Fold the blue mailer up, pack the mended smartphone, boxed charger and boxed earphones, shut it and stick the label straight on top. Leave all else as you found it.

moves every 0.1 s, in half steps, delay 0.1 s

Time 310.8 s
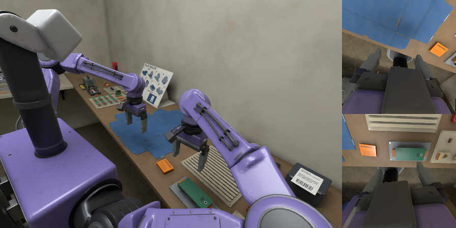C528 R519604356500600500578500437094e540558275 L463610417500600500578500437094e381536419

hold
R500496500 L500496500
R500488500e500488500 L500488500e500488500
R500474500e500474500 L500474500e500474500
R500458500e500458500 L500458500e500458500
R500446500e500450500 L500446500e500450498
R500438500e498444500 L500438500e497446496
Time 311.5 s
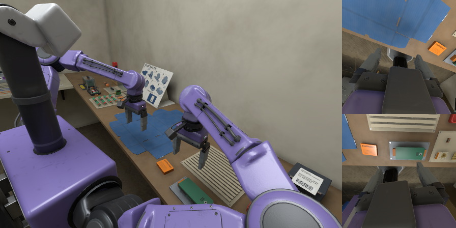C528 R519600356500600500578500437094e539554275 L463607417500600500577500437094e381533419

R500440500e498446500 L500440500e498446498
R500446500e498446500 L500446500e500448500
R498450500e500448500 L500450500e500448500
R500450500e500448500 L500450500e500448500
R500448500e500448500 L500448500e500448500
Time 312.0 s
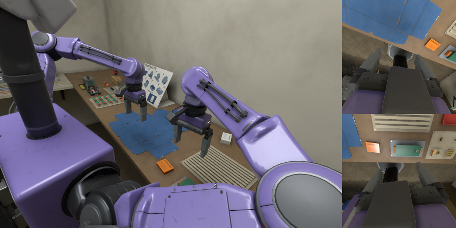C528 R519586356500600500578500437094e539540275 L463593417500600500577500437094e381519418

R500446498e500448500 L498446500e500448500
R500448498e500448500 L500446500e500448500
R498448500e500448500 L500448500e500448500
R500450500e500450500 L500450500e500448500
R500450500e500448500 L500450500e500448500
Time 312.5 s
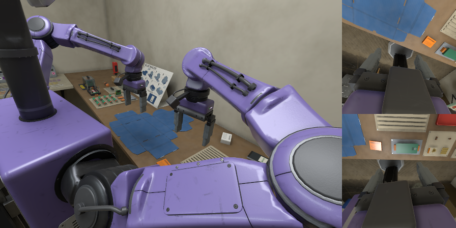C528 R519576355500600500578500437094e539531275 L463582417500600500577500437094e381510418

R500448500e500448500 L500450500e500448500
R500448500e500448500 L500448500e500448500
R500450500e500450500 L500450500e500450500
R500458500e502454500 L500458500e500452502
R500472500e504464499 L500470500e501462504
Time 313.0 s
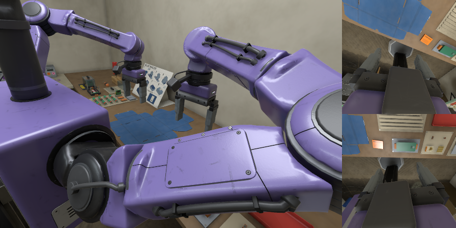C528 R519565356500600500578500437094e539520275 L463572417500600500577500437094e381499418

R500486500
R500496500
hold
hold
hold
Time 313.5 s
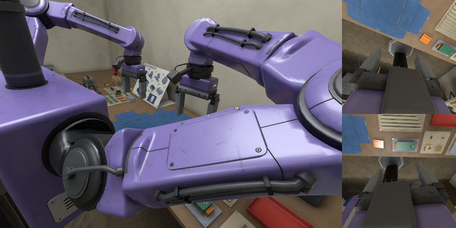C528 R519561356500600500578500437094e539516275 L463568417500600500578500437094e381494419

B499500501
B496500506
B491500516
B484500529
L493498497 B477499542
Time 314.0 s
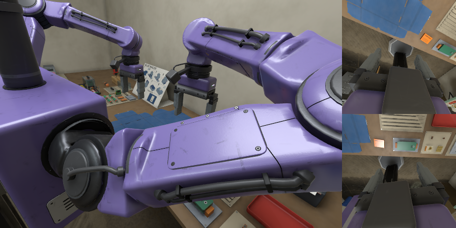C528 R516562357500600500580500440094e539516277 L458568416500600500580500440094e375494415

R494496499 B471499552
L493498497 B465498562
L496498499 B461498568
B457497577
B454497580
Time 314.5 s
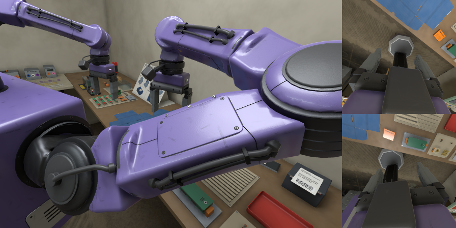C528 R499561362500600500590500456094e537515286 L430568409500600500590500456094e353494396

R498500500 B451496585
B450496586
B451496587
B452496584
B453496581
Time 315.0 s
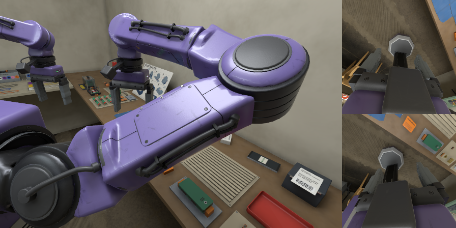C528 R470561362500600500599500484094e529515301 L391568387500600500599500484094e321494353

R504500499 L502500502 B456496576
B460497569
B465497561
B469498551
B475498541
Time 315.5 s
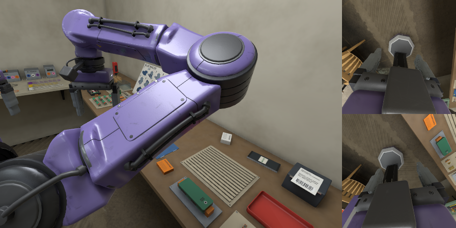C528 R447561356500600500600500509094e519515312 L364568360500600500600500509094e305494309

L503500504 B482499529
R504500501 B489499519
L503502504 B496499509
L503502506 B504499504
L503502504 B513499504
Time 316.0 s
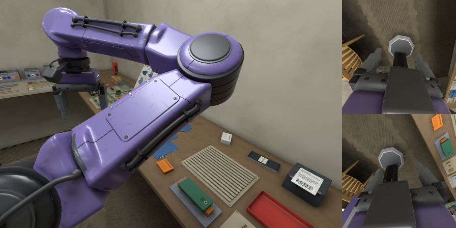C528 R441561352500600500599500516094e515515314 L358568351500600500599500516094e302494291

R501502504 B521499507
B530500512
B538500515
B546500517
B552501516
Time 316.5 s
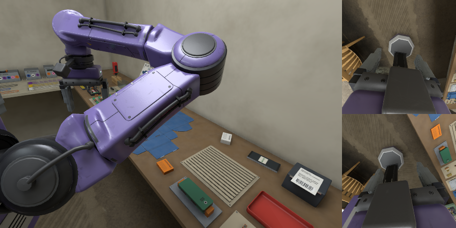C528 R437561369500600500598500518094e512516332 L354568365500600500598500518094e299494305

B558501519
B564501519
B569501518
B573502520
B576502521
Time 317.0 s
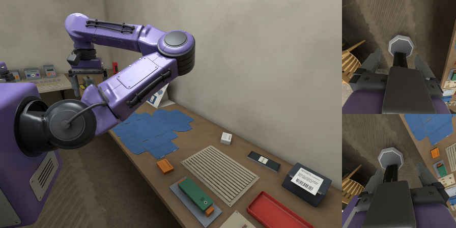C528 R426561398500600500597500523094e504516361 L343568391500600500597500523094e293494325

L498500500 B578502520
R498500500 B578502519
B578502519
B577502519
B575502517
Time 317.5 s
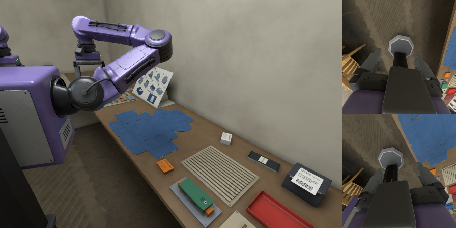C528 R409561438500600500596500529094e489516405 L327568425500600500596500529094e281494355

L500500500 B571502516
B568502514
B563502513
B557502511
B550501509
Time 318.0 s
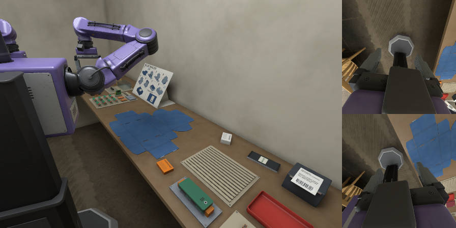C528 R392561472500600500594500535094e474516445 L311568454500600500594500535094e269494382

B543501508
B535501507
B527501506
B519501502
B510501501
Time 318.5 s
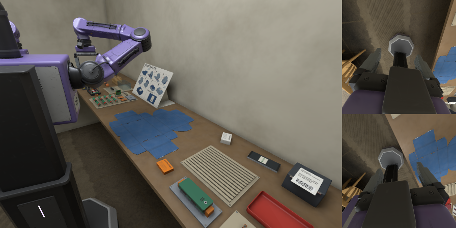C528 R382561490500600500593500538094e464516467 L302568469500600500593500537094e261494398

B503501498
B500501492
B500501484
B500501475
B500501466
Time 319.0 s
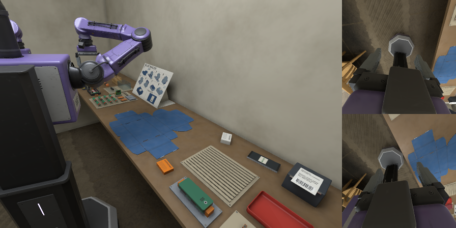C528 R385561490500600500594500535094e464516467 L304568472500600500594500535094e260494402

R502500502 L501500504 B500501457
R504500499 B500501449
L504498499 B500501442
B500501435
R502500500 B500501429
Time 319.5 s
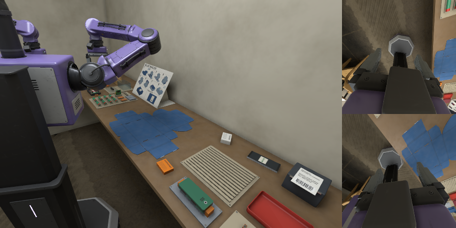C528 R405561484500600500599500517094e479516446 L322568482500600500599500516094e266494423

B500501423
B500501419
L502500500 B501501415
B501501413
B501501410
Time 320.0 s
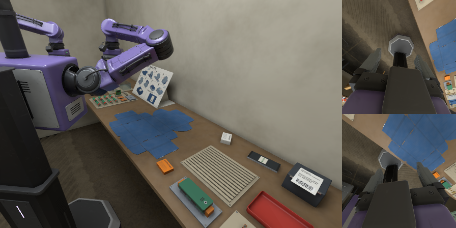C528 R431561469500600500599500488094e491516412 L350568491500600500599500488094e280494449

B500501409
B501501409
B501501410
B501501412
B501501414
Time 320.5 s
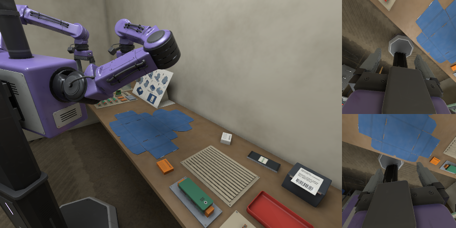C528 R451561448500600500592500461094e494516380 L380568491500600500592500461094e299494468

B501501418
B501501422
B501501427
B501501434
L498500500 B501501440
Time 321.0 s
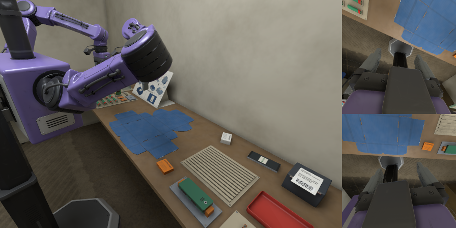C528 R465561422500600500578500438094e487516344 L408568483500600500578500438094e324494483

B501501447
B501501455
R498500502 B501501463
L498500502 B501502472
B501502481
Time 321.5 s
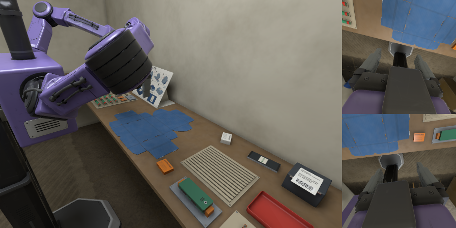C528 R470561405500600500567500425094e477516322 L424568474500600500566500425094e343494489

L496500503 B501502490
R498498502
hold
hold
R500500500
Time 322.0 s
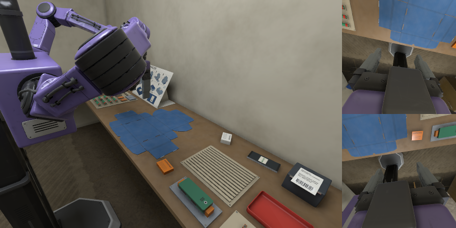C528 R470561403500600500565500424094e475516320 L425568473500600500565500424094e345494490

hold
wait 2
R518538511 L498534525 B500500500
R538578520502502502500 L497568549498502498500
R556612529 L497598572e503546548
R561618534 L498604578498502498500e503552552
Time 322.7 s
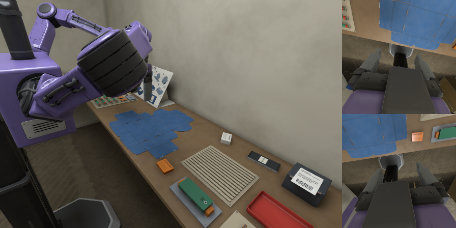C528 R474569405500600501565501424094e478519322 L425574478500600499565499424094e345498494

R561618532502502502500 L498604578498502498500e505554548
R558616530 L495602574e506554544
R558616528504502501500 L495602572500502498500e507556541
R558616528 L495602572500502498500
R556616527502502500500e525540538 L498602567500502498500
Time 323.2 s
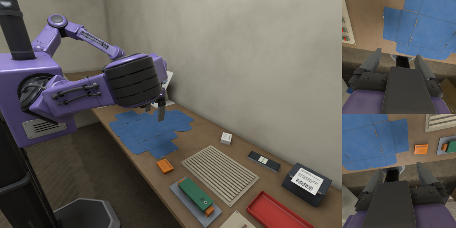C528 R485592411498600501564502423094e484526327 L424595493501600498564497423094e347507502

R549616526502502500500e523542538 L500604559500502498500
R538614518e520544533 L502602542500502498500
R528612511e517542529 L503602530
R523610504 L506602519
R519604503 L507598515
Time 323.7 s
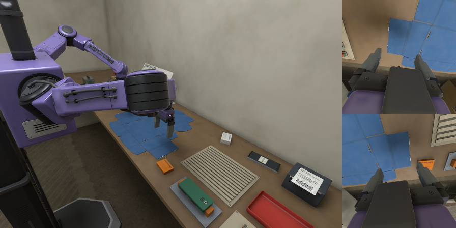C528 R495616416497600502563503422094e488534335 L424617505502600497563496422094e351519509

R513574502502500500500 L506568509
L503534506
hold
hold
hold
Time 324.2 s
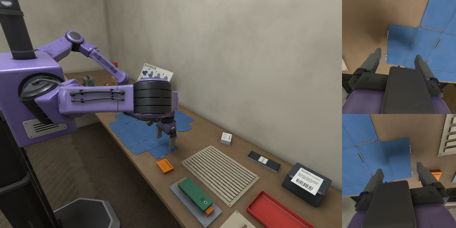C528 R498631416497600503563504422094e490539339 L425631507502600497562496422094e357525510

hold
hold
hold
hold
hold
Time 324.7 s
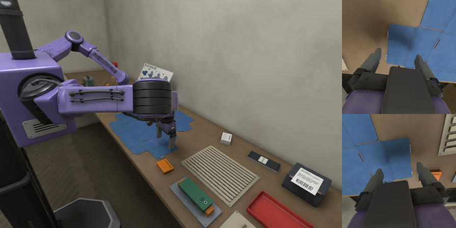C528 R498631416497600503563504422094e490539339 L425631507502600497563496422094e357525510

R498524502 L502522498e507516503
R498546502 L504546497e515528505
R496560503 L504558497
R498552502 L502552498
R498540502 L500540498
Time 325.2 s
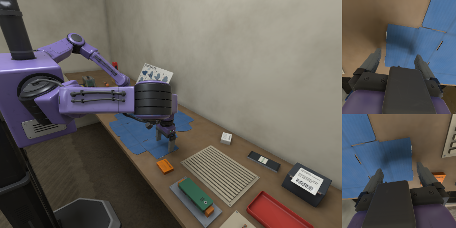C528 R497638417497600503563504422094e491542343 L426637506502600497563496422094e360530511

R500528500 L498530498
R500516500 L500516498
hold
hold
R498506500 L502504498
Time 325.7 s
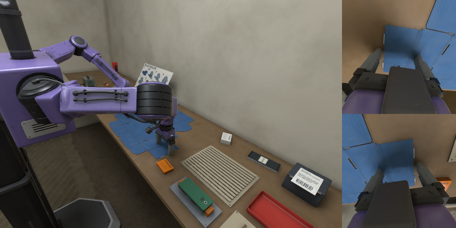C528 R497641417498600503563503422094e491543344 L425642506502600498562497422094e362531511

R496504503 L504502497
R493504505 L507502493
R490504510e501506504 L508502488
R486504515e501508506 L512502486
R486504515 L510502488
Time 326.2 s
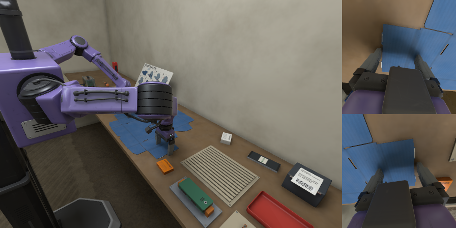C528 R497641417498600502563503422094e491543345 L426642505502600498563497422094e362531510

L508502490
R494502509 L507500493
R493492507 L507492493
R494480509 L507480493
R492466510 L508466490
R488458512 L510456486
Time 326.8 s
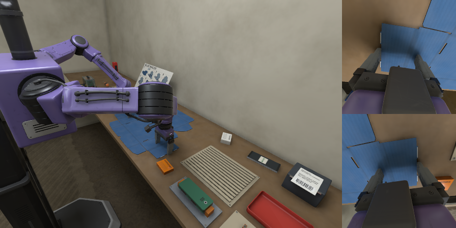C528 R496639418498600502563502422094e491542345 L427639505501600498563498422094e363529510

R484456515 L513454481e489482498
R481456520 L516456479
R480460524 L520462476
R477464529 L522464474
R475468531 L525468469
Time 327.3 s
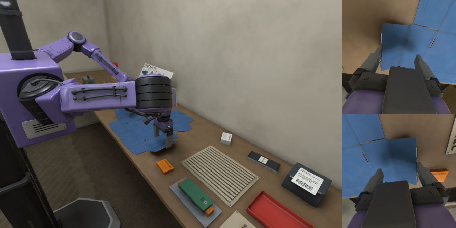C528 R494630421499600501562502422094e491538345 L429630502501600499563498422094e362524508

R472472534e499492518 L528472466
R470478536e500496520 L530480464
R472482536e500496520 L528482466
R482480522e499494506 L518480478
R498476513 L512476498
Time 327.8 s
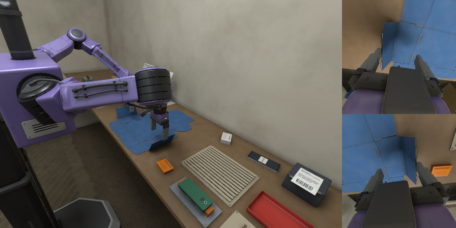C528 R489624427499600501563502422094e490535350 L434624495501600498563498422094e365521505

R531480527 L531480527
R560488550 L561488548e529530501
R574504572 L583506556e552548495
R573520576 L589520555e561558491
R555538569 L578538541
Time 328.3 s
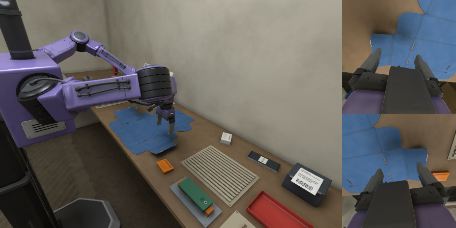C528 R498622436497600503563504422094e490536355 L444622503502600497563496422094e369525505

R537550560 L567550524
R524560553 L557560510
R519560547e489548561 L552560507
R512544534e491536540 L538544505
R507524519e495520517 L521524504
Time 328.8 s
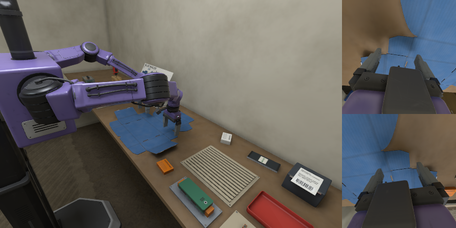C528 R505633448497600502563504422094e488544371 L458633507502600497563496422094e382538501

Re500510500
hold
hold
R500500500
R500504502 L500502500
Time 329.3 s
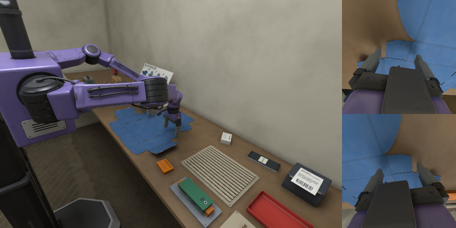C528 R506635449497600503563504422094e488547373 L459635508502600497563496422094e385541500

R498512502 L502512500
R496524501 L501524496
R496534501 L501536496
R494538503 L503538495
R493528507 L505528493
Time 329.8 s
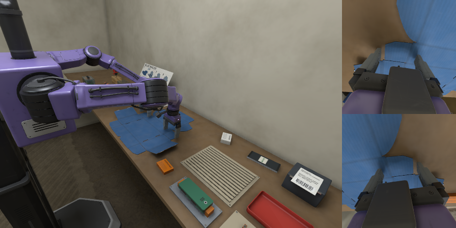C528 R506639450497600503563504422094e488549374 L460639507502600497563496422094e386543499

R492512510 L508512490
R492504510 L508504488
R490504512 L510504488
hold
R494502509 L507500493
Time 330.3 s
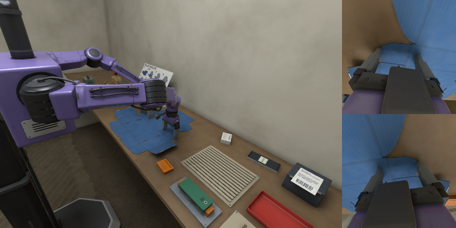C528 R504641451498600502563503422094e487550377 L461642506502600498563497422094e388545497

R494494509 L507492493e494498503
R494482509 L507482493e491494506
R492472510 L506470491
R490462510 L508464488
R486460513 L509460484
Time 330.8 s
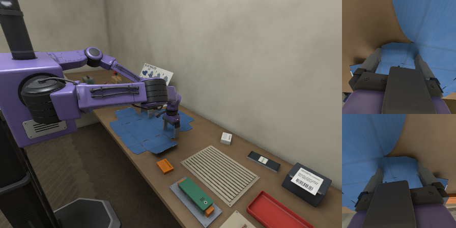C528 R505639452498600502563502422094e487549376 L461639506501600498563498422094e387544498

R484462515 L513462481
R483464519502500502500 L515464479
R483466519 L516468479
R492472510 L508472490
R503482495 L497480505
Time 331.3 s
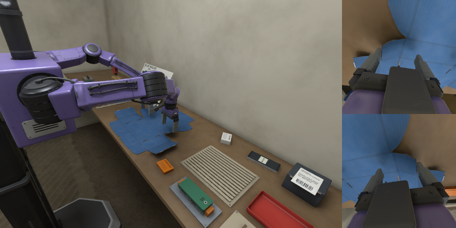C528 R502630454499600502562502422094e486544377 L463631503501600498563498422094e387539497

R515504481 L485504519
R520526474e510520476 L478528526
R516548477e507532484 L482550522
R512556486 L488556514
R507542493 L495542507
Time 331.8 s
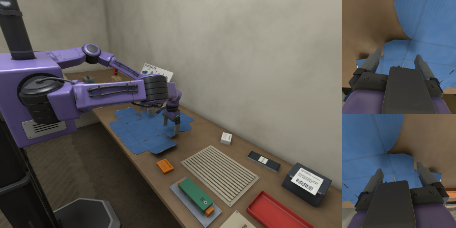C528 R505636450498600503562504422094e488547374 L460636507502600497563496422094e385541499

hold
hold
hold
hold
hold
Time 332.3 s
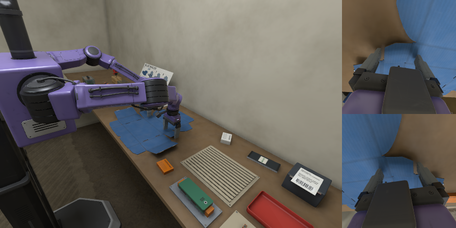C528 R505638450498600503563504422094e488549374 L460638507502600497563496422094e386543499

R499512504 L504510497
R496520509 L505518493
R492520512 L506518491
R492508512 L508508490
R492488510 L510488490
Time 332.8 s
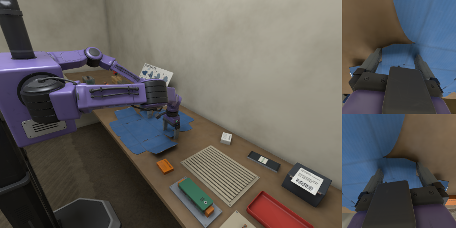C528 R505641451498600503563504422094e487550376 L461641506502600497563496422094e387544498

R490472510 L510472488e498492500
R488456512502500502500 L510458486498500498500e492482503
R486452515505500505491 L511452484495500495490
R484450521510500508500 L516450479490500492500
R477452529514500512473 L525452469486500488477
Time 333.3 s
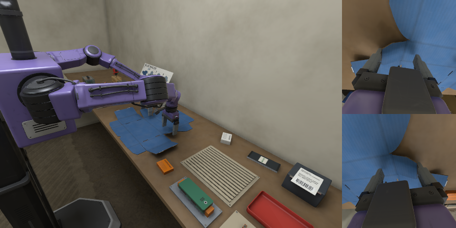C528 R503634453497600504562505422086e487547376 L462634504503600496563495422085e386542498

R469464540514500512500 L533466459483500487500
R462480548514500512483 L538482452486500488483
R459502552512500510500e493520519 L541500448488500490500
R458520550512500508488e492528524 L540518450491500494488
R465536543 L535536455493500495500
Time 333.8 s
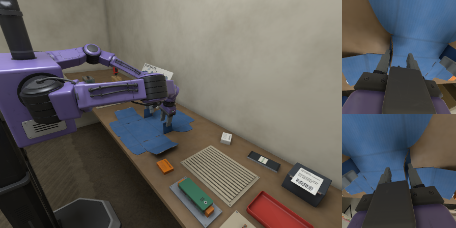C528 R495629462489598514561518423037e487546377 L470629495511598486561482423037e386540498

R474544535505500503496 L528546466495500497496
R480550524 L518550476
R487546517 L512546486
R493534507 L505532493
R498512502500500498500 L502512498502500500500
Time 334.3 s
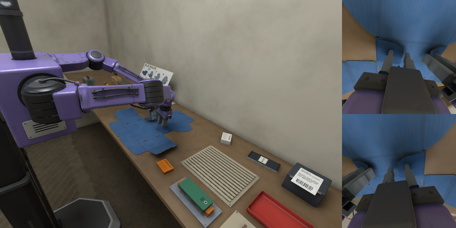C528 R490638469487598516561521424032e484552383 L475638489513598483561479424032e392547494

R505480493495500497500 L493478507505500505500
R513454481488500492506 L485450519510500508506e493464507
R530432464483500487500e507450484 L472432538517500513500
R538428450479500484521 L460428548521500516522
R536426453483500487500 L463426543519500515500
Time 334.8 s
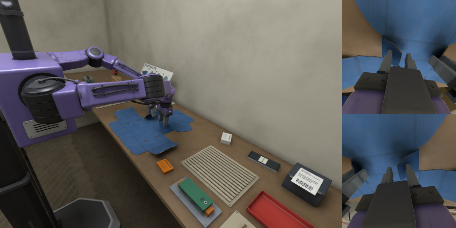C528 R494630464494599508562510422059e484546382 L471630493507599492562489422060e391541494

R522426462488500492510 L467426528512500510509
R484444448e513450451 L446444495
R446470424498500498510e519454427 L414470465500500502510
R417490401e522460409 L386490441e425430534
R408494395500500500509e516464410 L376494433500500500509e424434528
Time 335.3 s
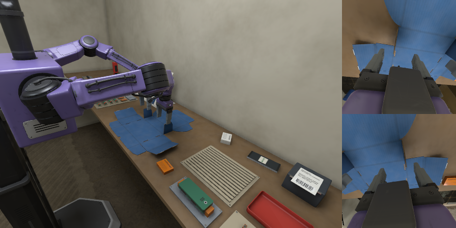C528 R492620453498600503563504422079e486537374 L460620494503600497562496422079e384529497

R407498393e511470413 L376498431e426440519
R410500394498500502506e505476418 L378500433498500502506e431444512
R412508396e504484420 L379508439498500502500e436454507
R418518395e503494424 L378518445e444462506
R429536397e502508433 L384536452e454476506
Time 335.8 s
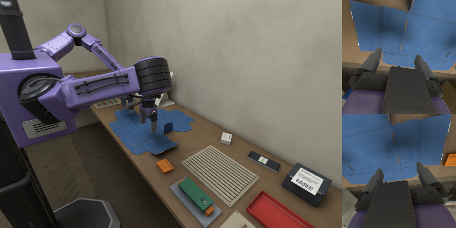C528 R473620430498600504563504422094e489530355 L434619480503600497562496422094e368516501

R442554405e504520442 L396554462e473492507
R462574434e508532474 L429574476e505514505
R480582467e509538504 L463582488e529530505
R492562491 L489562496
R500534500 L500534500
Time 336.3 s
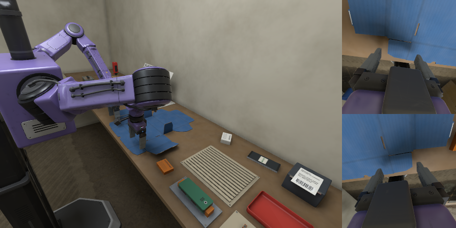C528 R463633415497600503562504422094e490534345 L416633473503600497562496422094e365515502

hold
hold
hold
hold
R500500502
